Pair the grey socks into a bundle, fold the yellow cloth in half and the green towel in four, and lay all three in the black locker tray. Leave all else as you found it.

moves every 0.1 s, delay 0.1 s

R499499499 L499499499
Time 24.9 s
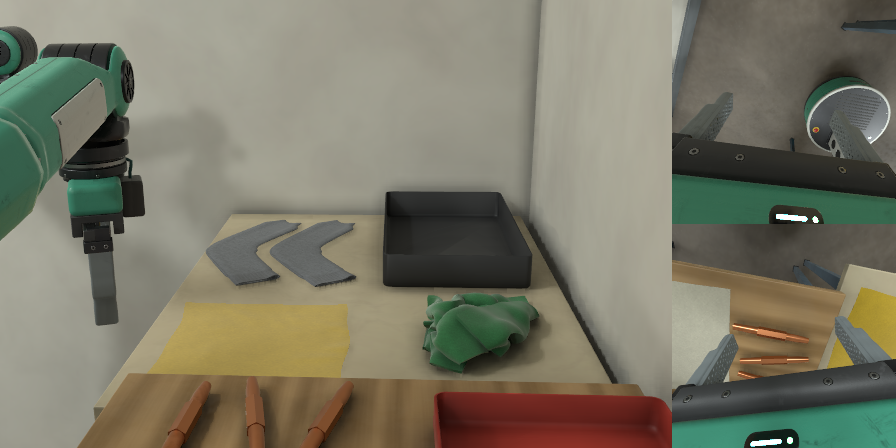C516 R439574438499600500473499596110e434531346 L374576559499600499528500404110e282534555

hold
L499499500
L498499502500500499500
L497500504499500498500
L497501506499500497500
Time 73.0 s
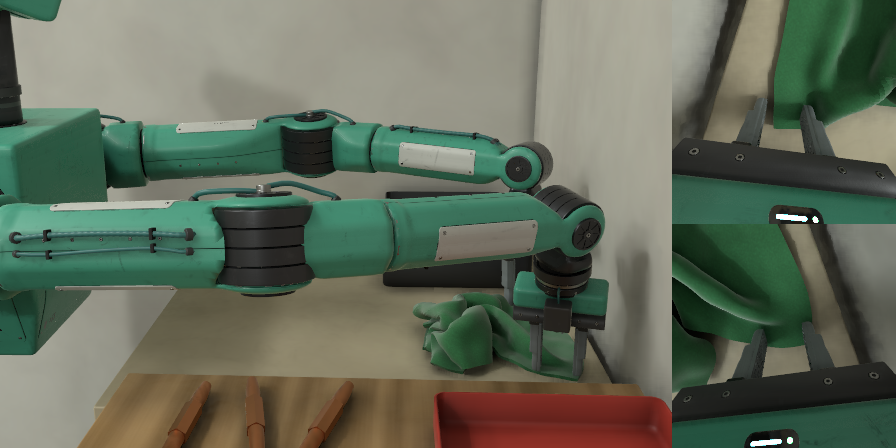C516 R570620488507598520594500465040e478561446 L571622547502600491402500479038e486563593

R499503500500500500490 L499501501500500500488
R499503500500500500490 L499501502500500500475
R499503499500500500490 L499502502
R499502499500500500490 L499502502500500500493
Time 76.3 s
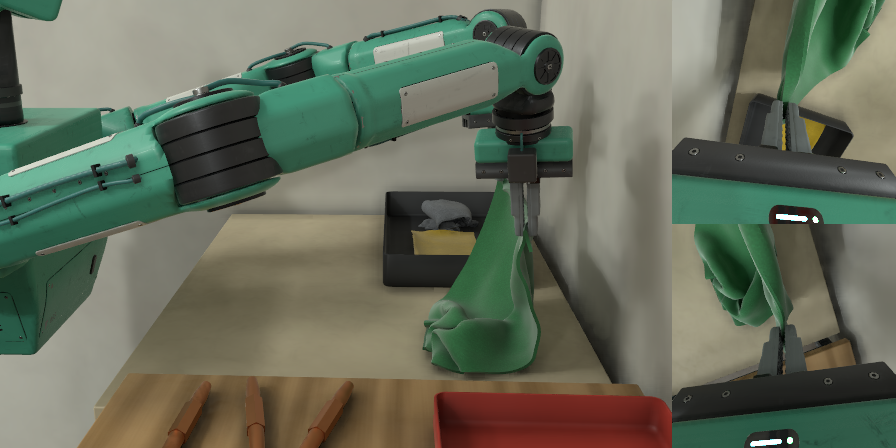C516 R556570487513597519596493473004e469534433 L561569550508599491400507494005e481537603

R475450500499497498500 L479448504500506498500e490475502
R473451500499497497500 L477448502500506498500e489474500
R473452500e485476495 L476449502500505498500e489476500
R472453501500498498500 L475450502500505498500e489478500
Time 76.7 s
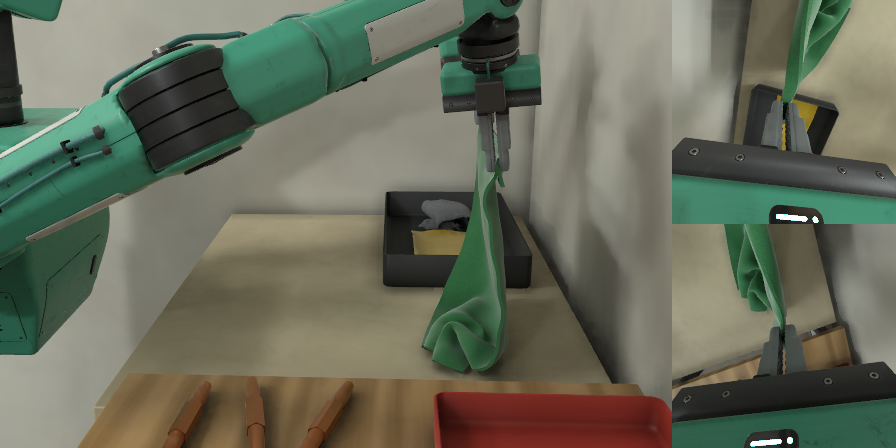C516 R545550487516597518597489476004e463524429 L553547551511599490401511502005e476526607

R472453502499497498500 L476450502500505498500e488477498
R471453502499497498500 L475450502500505497500
R471452501499497498500 L475450501501505497500
R471453501499497498500 L474450501501505498500
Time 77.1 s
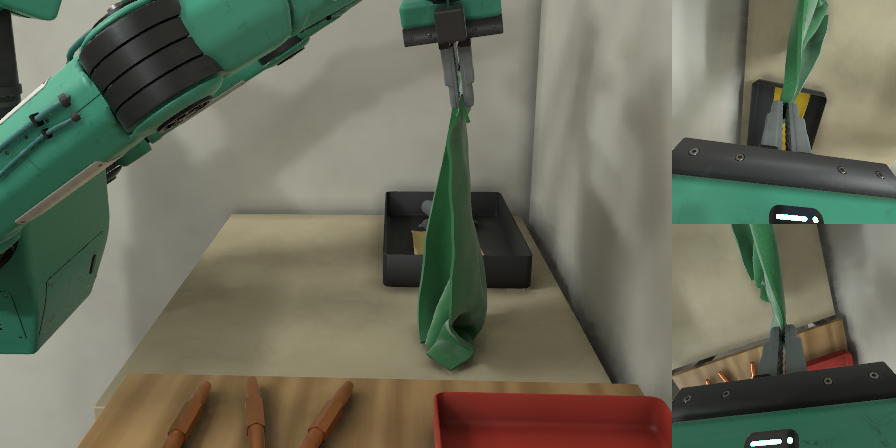C516 R534530488518597518597486480004e456514427 L543527551514598489401515509005e470516608

R473455502499498498500 L476452501500505498500
R478463501499498498500 L480461501500504498500
R483475502 L485475501500503499500e491487493
R484496502 L486495502e492493508
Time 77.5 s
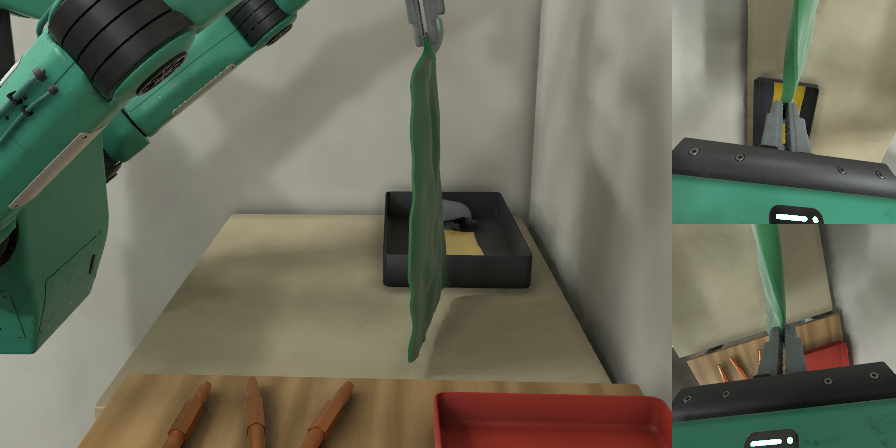C516 R524513488520596518597483483004e450506428 L534509552516598489403517515005e465508605

R482514503500500501500 L483513503500501501500e493499524
R476528504501499502500 L475528505500500502500e496508537
R469534505501499503500e493511473 L468535506500500503500e497514542
R465537505 L465537506500500503500e497517541
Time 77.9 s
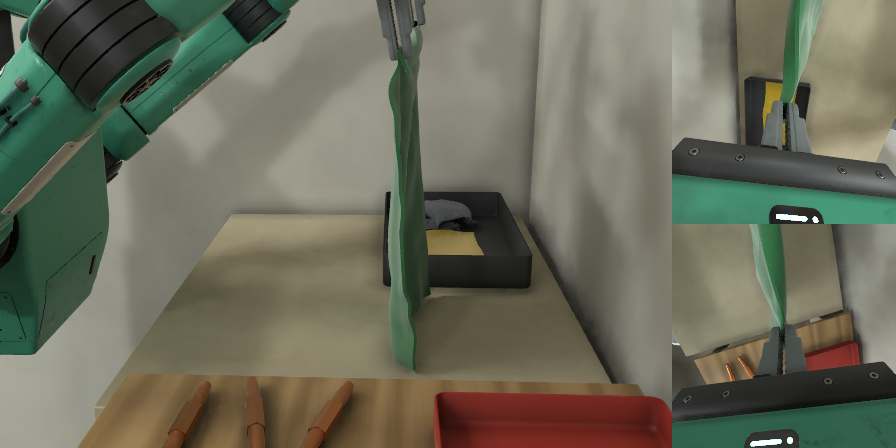C516 R516521490518597518597485484004e448508422 L526516553514598489403515516005e462507614

R463537506500500503500 L463537506501500503500e496517537
R463537505501500504500 L463537506501500503500e496517533
R463536505501500504500 L464537506500500504500e495517530
R463536505501499503500 L463537506500500504500e494517529
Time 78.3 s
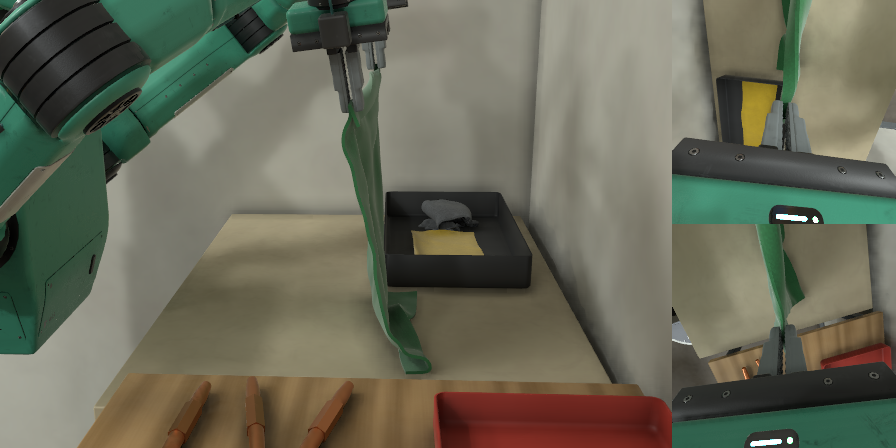C516 R501536492514597519598489483004e444512411 L512531556510599490402512516005e460513631

R463536506500499503500 L462537506500500504500e494516526
R463536506500500504500 L462536506501500504500
R462536506501500504500 L463536506501500504500
R463536506501500503500 L463536506500500503500
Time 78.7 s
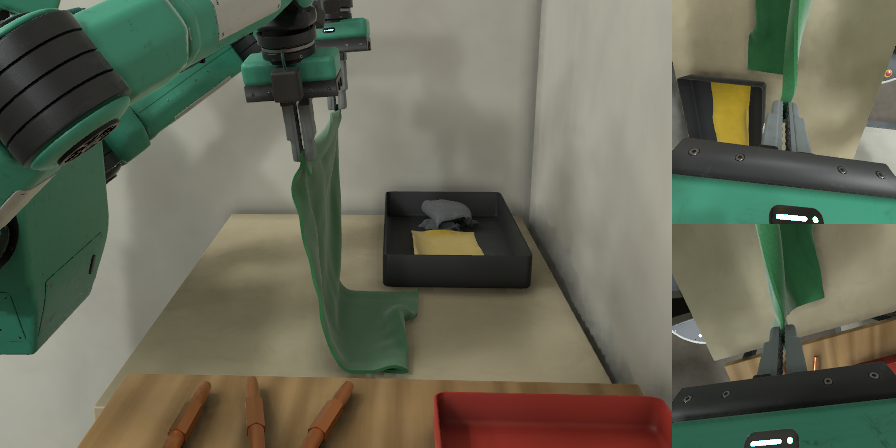C516 R486552495510598519598493483004e441517404 L497547558505599491402507516005e456519643

R463536505501500503500 L463537506500500503500e493516521
R463536505500499504500 L463537506500500504500e492513518
R464534505500499504500 L464535506501500504500
R471528504501500503500e499505496 L471528505
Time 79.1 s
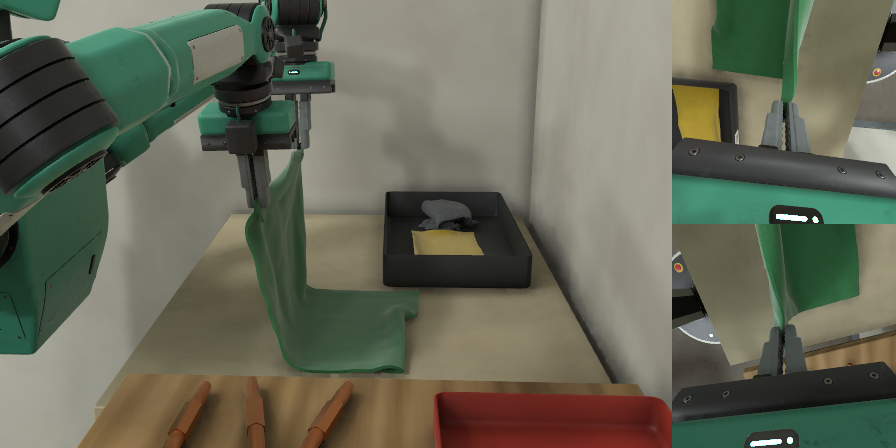C516 R471567497506598520599497483004e440521399 L482562561501600491401502516005e453525651

R479519503501500502500 L479519503500500502500
R489509501 L489510501
R496503500 L496503501
R499499500
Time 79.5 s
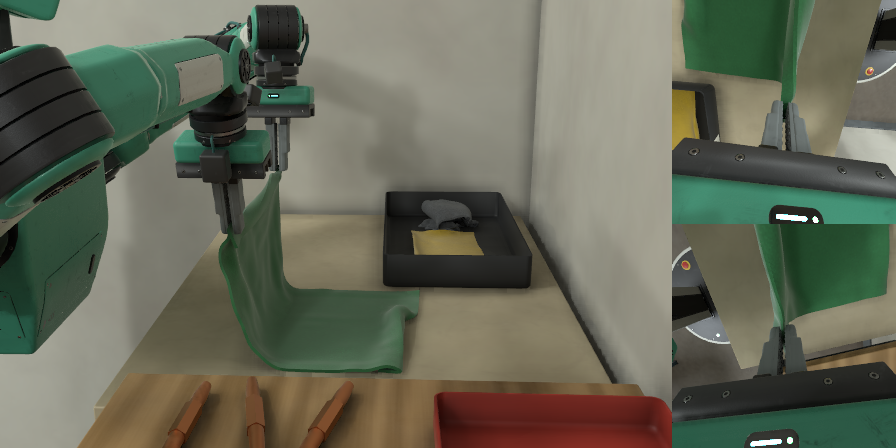C516 R464574499504598521599500483004e439523398 L474569562499600491401500516005e451529655

hold
hold
hold
R500500500
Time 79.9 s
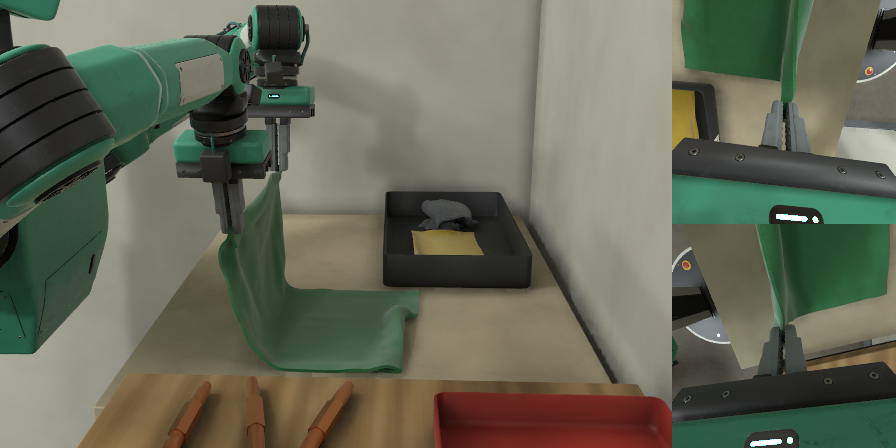C516 R464574499504598521599500483004e439523398 L474569562498600491401500516005e451529656

L500500499
hold
hold
hold
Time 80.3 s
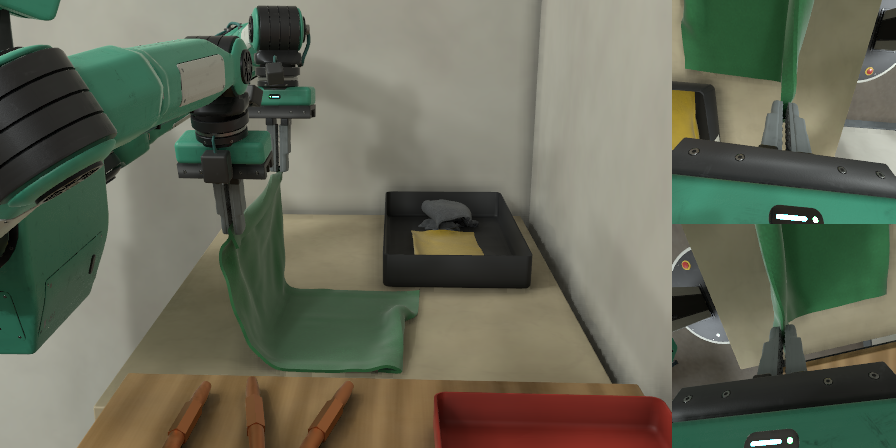C516 R464574499504598521599500483004e439523398 L475570562498600491401500516005e451529655

hold
hold
hold
R508491498 L508490499500500499500
R518481497500500498500 L518480497500500498500
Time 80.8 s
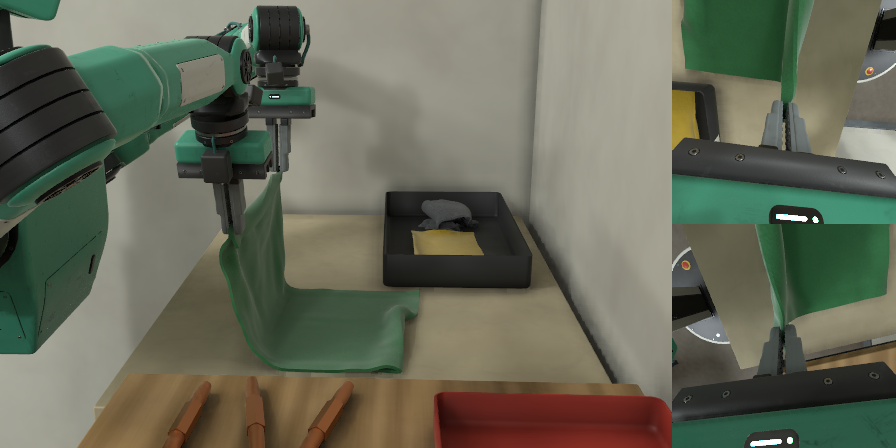C516 R464574499504598521599500483004e439523398 L475569562498600491401500516005e451529655

R528470495499500497500 L528470495500500497500
R535464494499500496500 L534465494500500496500
R538460494499500496500 L537462494499500495500e507485481
R538460494499500495500e503488512 L538461494499500495500e507484479
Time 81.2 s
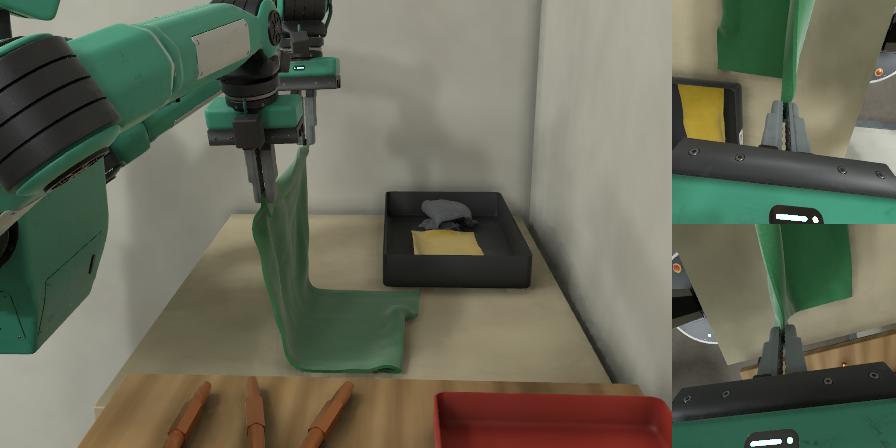C516 R477561496508598520599496483004e440521400 L488557560503600491401504516005e454526650

R538459494499500495500e503487513 L538460494500500495500e508484477
R538459493499500495500e505488515 L538460493500500495500e509485475
R539460493499500495500e507489517 L538461493499500495500e509486474
R538460494499500495500 L538461494499500495500e509486472
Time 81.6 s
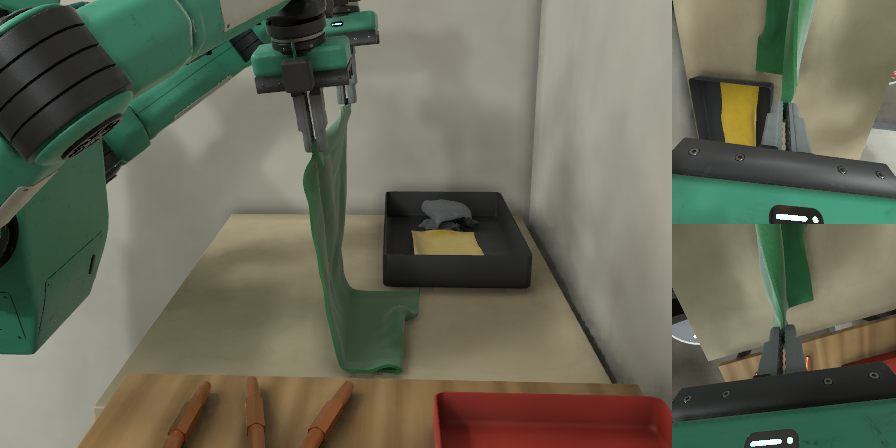C516 R494545493514597519598489484004e441516405 L504541557509599490402511516005e457519641

R538460494499500495500 L538461494500500495500e509486469
R538460494499500494500 L537461494500500494500e509486466
R538460494499500494500 L538461493499500494500e508486464
R537460494499500495500 L537462494499500495500e507486460
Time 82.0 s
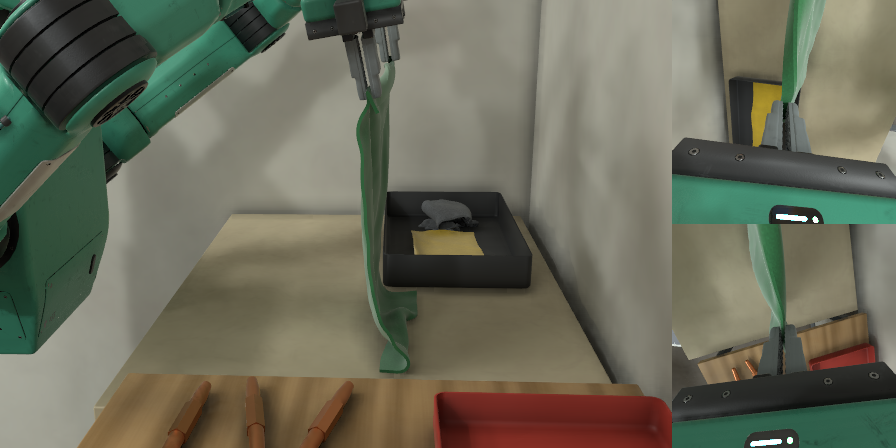C516 R510528491520596518597483484004e444511413 L521525554515598489403517517005e461512628

R533464495499501495500 L533466495500500495500e506487460
R528470496499501496500 L528471495500500496500e504491462
R521477497499500496500 L521478496500499496500e504493468
R515484498 L514484498e502495475
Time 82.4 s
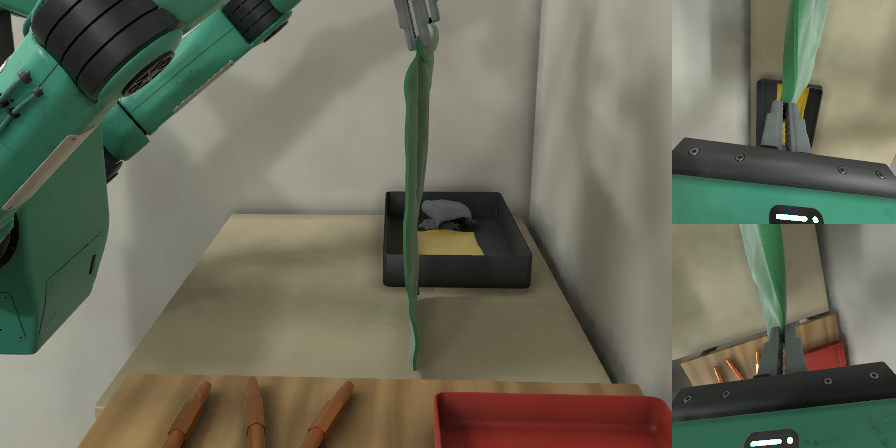C516 R524514488525595517596478484004e448506424 L534511552520597488404522516005e463507612

R507491499 L507491499500500498500
hold
hold
R499499500500500499500
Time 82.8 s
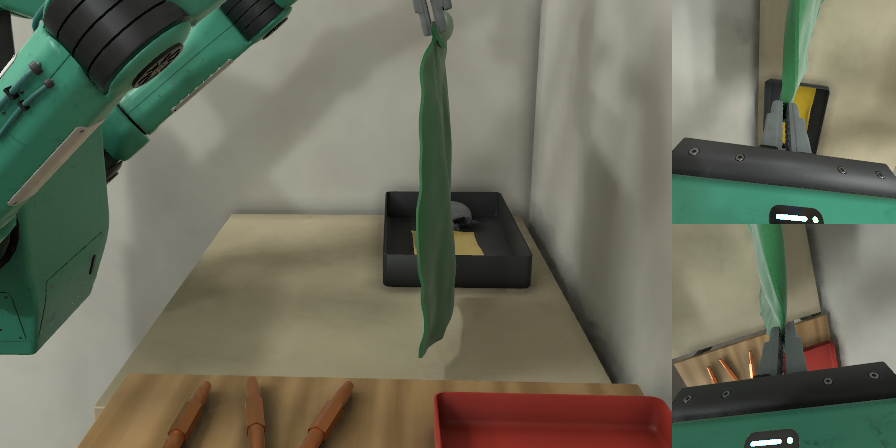C516 R527511488526595517596476484004e449505429 L538508551522597488404524516005e463505606

hold
hold
hold
hold
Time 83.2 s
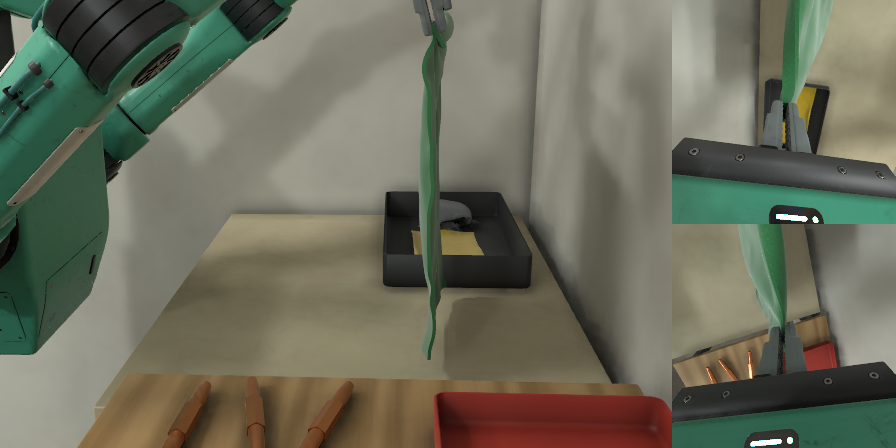C516 R527511488527595517596476484004e449505429 L538509551522597488404524516005e463505606

R497501500 L498500501
R491507501500500500500 L492507502
R483515502500500501500 L483515503500500501500
R474521504501500502500 L474521505500500503500
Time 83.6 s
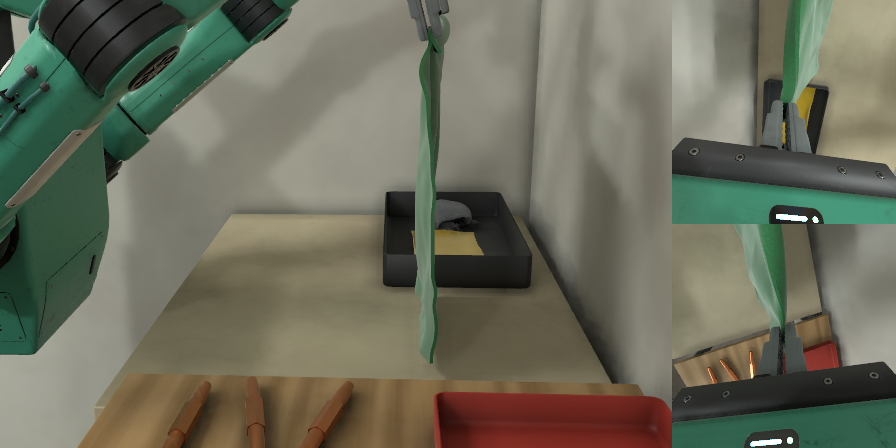C516 R525514488526595517596476484004e449505427 L536511552522597488404524516005e463506608

R467524506501500503500 L467524506500500504500
R461528506501500504500 L461528506501500504500e494511536
R458531507501500505500 L457531507501500504500e492511537
R457534507501500505500 L457534507501500505500e493514535
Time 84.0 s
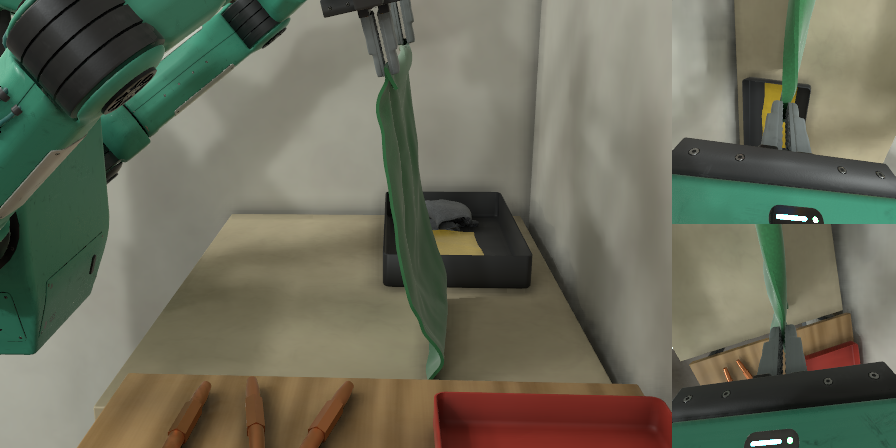C516 R511525490522596518597481483004e445509417 L522522554518598489403519516005e461510623

R459536507501500505500 L459537507500500505500e494517532
R461538506500500505500 L461539507500500505500e495517528
R461539506501500505500 L462539507501500505500e494517526
R461539506501499505500 L461539506501500505500e495516523
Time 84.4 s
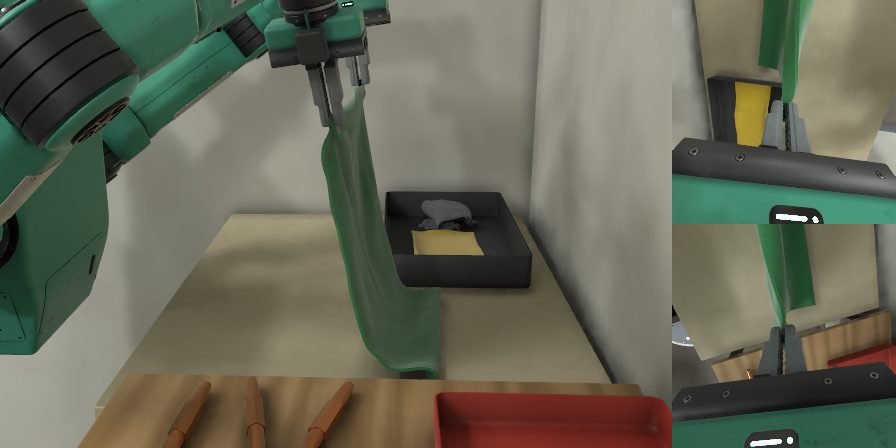C516 R495541493516597518598487483004e442514408 L506538557512599489402513516005e458516637

R461539505501499505500 L461539506501500505500e495517522
R461539506501500505500 L462539506501500505500e495517521
R461539506501500505500 L462540506501500505500e494517520
R462539506501500505500 L462540506501500505500e494516518
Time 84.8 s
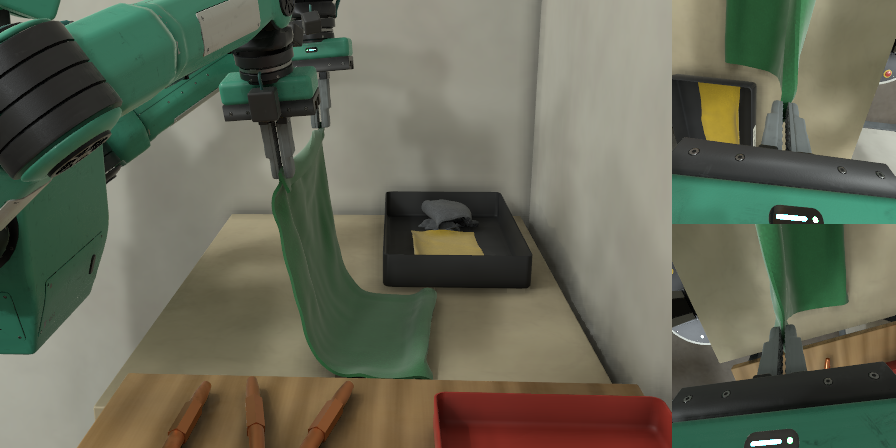C516 R479557496510598520598493483004e440518401 L490554559506599491402507516005e455523647

R463537505501500505500 L463537506500500505500e494515517
R470529504501500504500 L470529505500501504500
R479520503 L478521504500501503500
R489511502500500502500 L488511502
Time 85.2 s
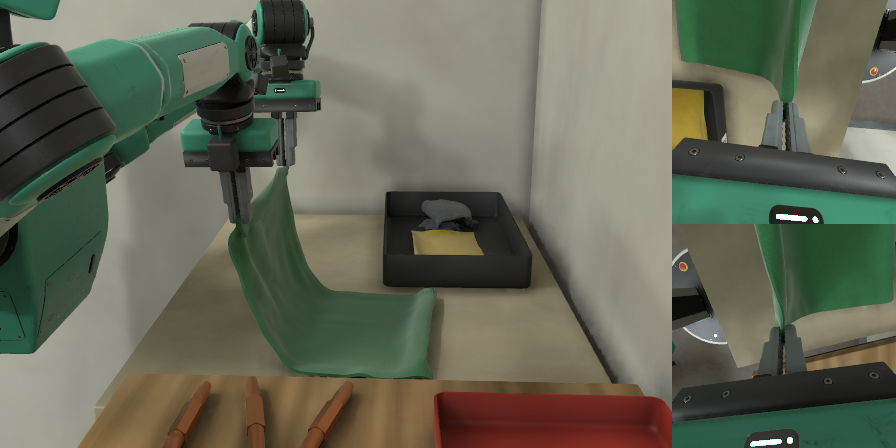C516 R466571498505598521599499483004e439522398 L476568562500600491401502517005e452528655

hold
hold
hold
hold
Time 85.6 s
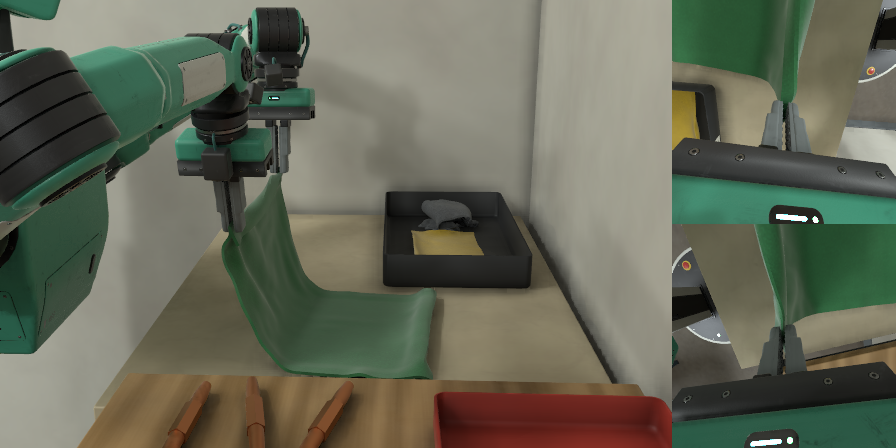C516 R464573499504598521599500483004e440523398 L475570562499600491401500517005e452530656

hold
hold
hold
hold
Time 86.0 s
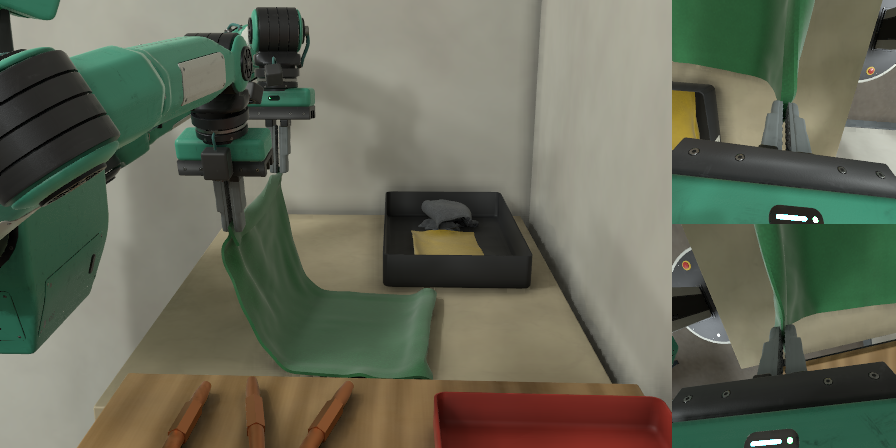C516 R464573499504598521599500483004e440523398 L475570562499600491401500517005e452530656

hold
hold
R494499500501500503500 L494500500501500503500
R488500501501500506500e500500500 L489500501502500506500
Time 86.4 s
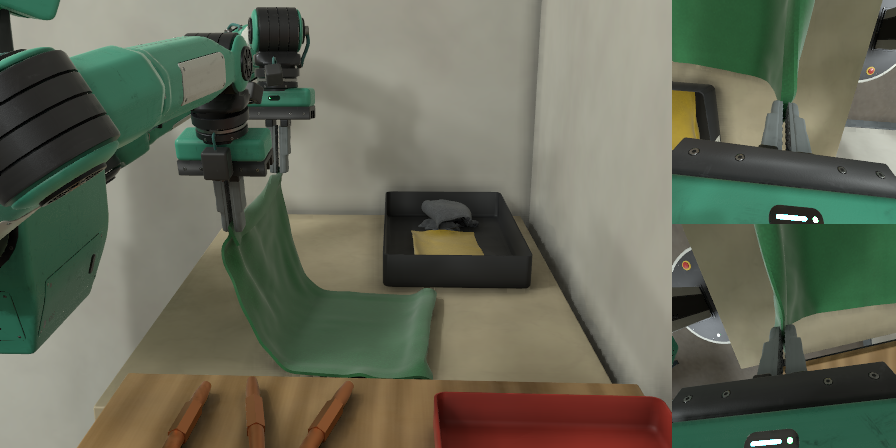C516 R464573499504598521599500483004e440523398 L475570562499600491401500517005e452530656

R483500502501500509500 L484500502502500509500
R479500503502500511500 L480500504502500511500
R477501504502500512500 L477501504502500512500
R478501503502500512500 L478501503502500511500
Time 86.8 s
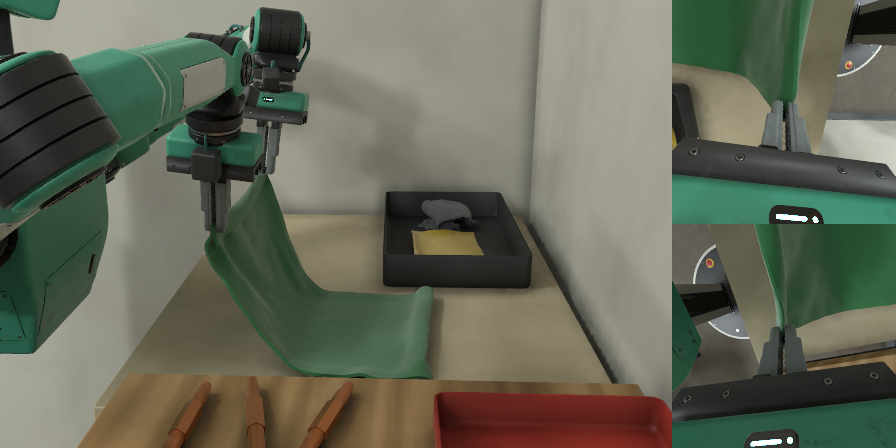C516 R457573500491597523598513483004e440524398 L468571563485599494402486517005e452530655

R482501503501500510500 L482500503501500509500e499500500
R487500502501500507500 L487500502501500506500
R492499501 L493499501501500503500
L497499500
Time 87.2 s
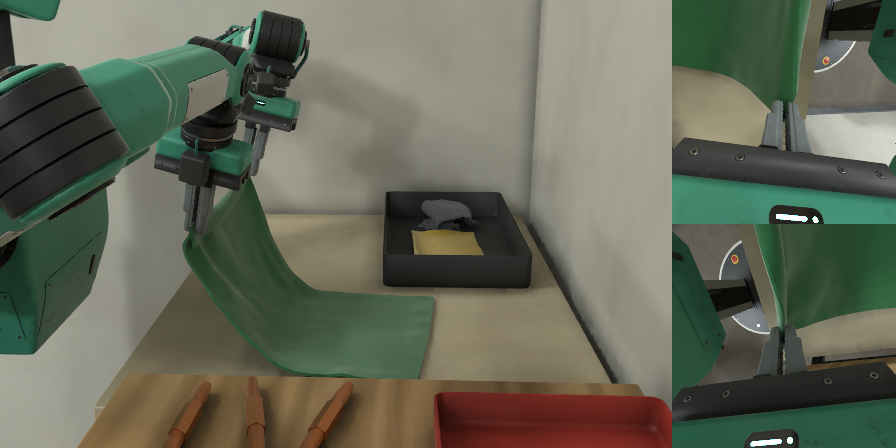C516 R451574501479595525595525484004e441526398 L461571564474596496405475516005e452531656

R499499500500500501500 L499499500500500501500
hold
R499500500
hold
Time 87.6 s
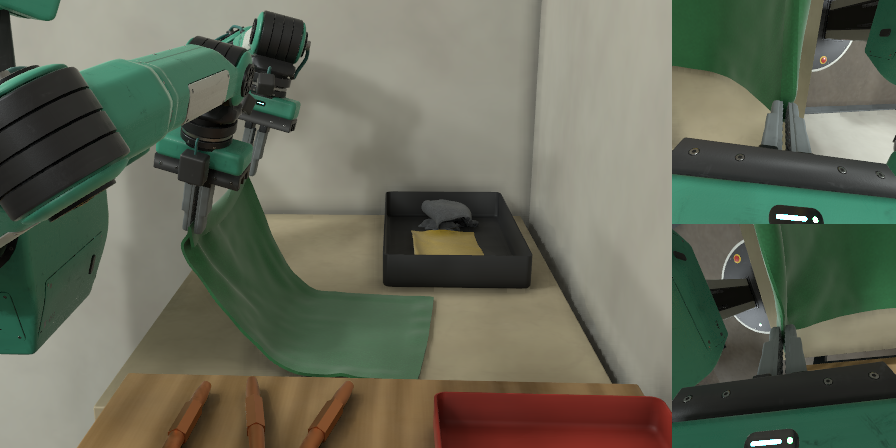C516 R451574501478594525595526484004e442526398 L461571564473596496405474516005e452531656

hold
R501499499 L501500499
R509501498 L510502498
R520504495501500501500e503506500 L521504496500500501500
R533507493501500502500 L533507493500500502500
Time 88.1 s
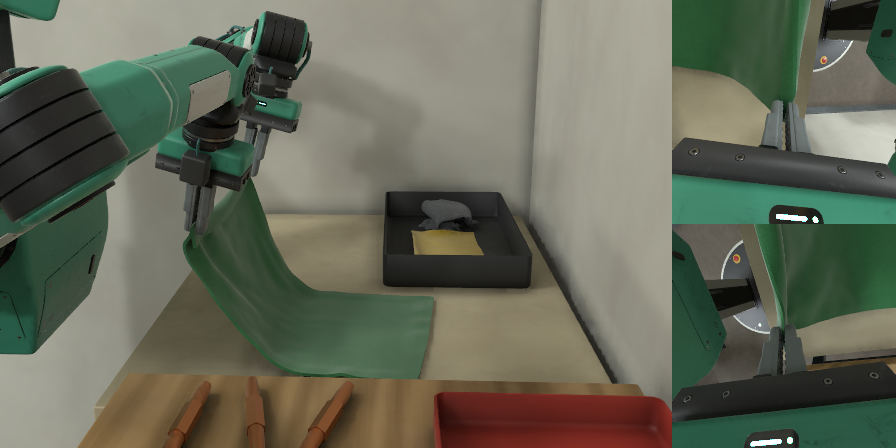C516 R452574501479595525595526484004e442527398 L463571564473596496405474516005e453531655

R541508491500500503500 L542510491501500502500
R545510490 L546512490501500502500e521506478
R545511490500500502500 L545513490500500502500e521506477
R543513491501501502500 L544515491500500502500e521508476
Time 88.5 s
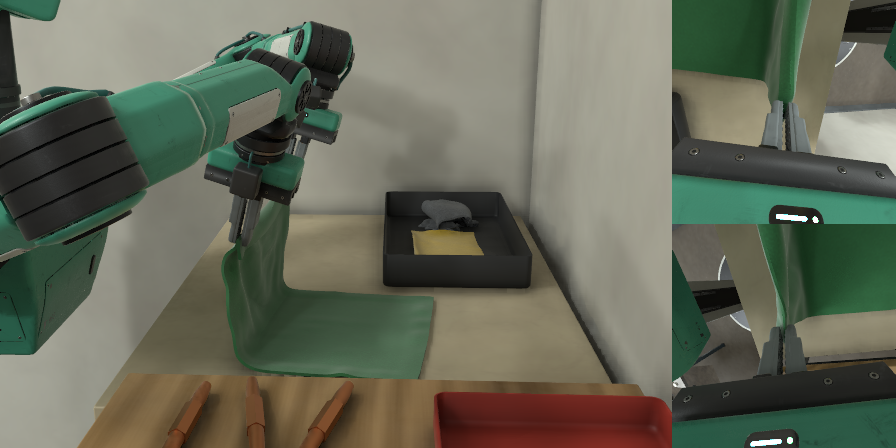C516 R466577498475594525594529484004e446532399 L477575561470595496406471516005e460534648

R542516491500501502500 L544517491501500502500e521510475
R542519492500500502500 L543520491501500502500e521513474
R541521492500500502500 L542523491500501501500e520514474
R538524492500500502500 L540526492500501501500e519515474
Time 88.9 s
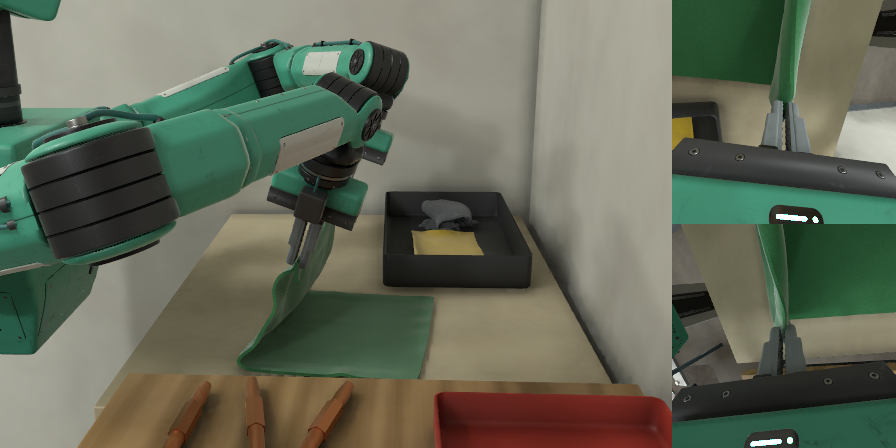C516 R487585493472592526593533484004e451537402 L498583557466594497407467516005e469538638

R537526492500501502500 L538529493501500502500e518517473
R535529493501501502500 L536531493501500502500e518520472
R533532494501500502500 L534534493500500502500e517522472
R530534495500500502500 L532536494500500502500e515521472
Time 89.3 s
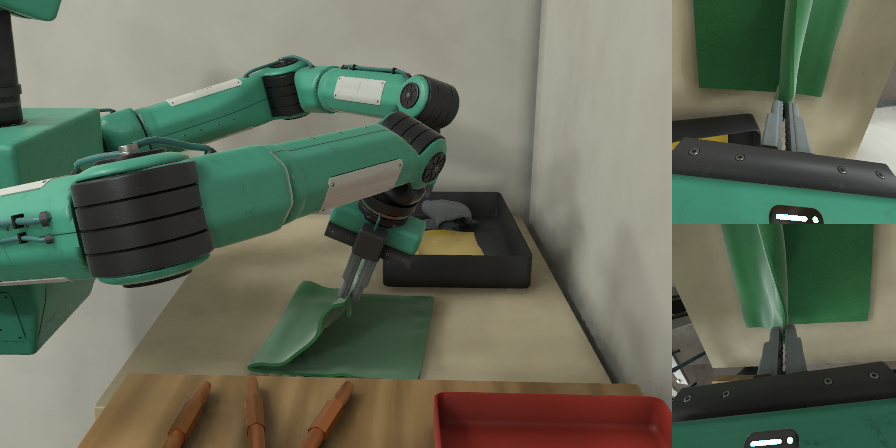C516 R503596490469591527592536483004e458544406 L515595553462593498408463516005e476545627

R527535495500500502500 L529537495
R523533496500501502500 L524534496501501501500
R518529497 L519531496
R512522498500500501500 L513524497500500501500
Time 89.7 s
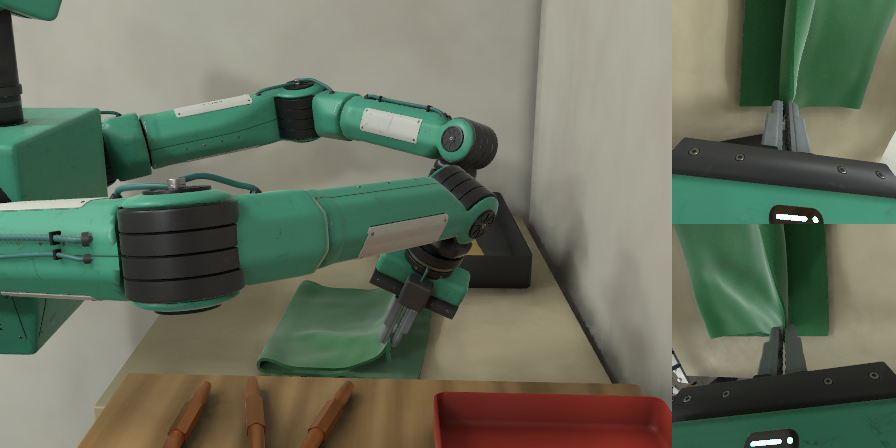C516 R515611487465590528590540483004e464552412 L527610551460591499410460517005e482553616

R508515498500500500510 L509516499500500500505
R506507499500500500505 L506507500500500500500
R504501500500500500512 L504501499500500500509
R504498500 L503499499
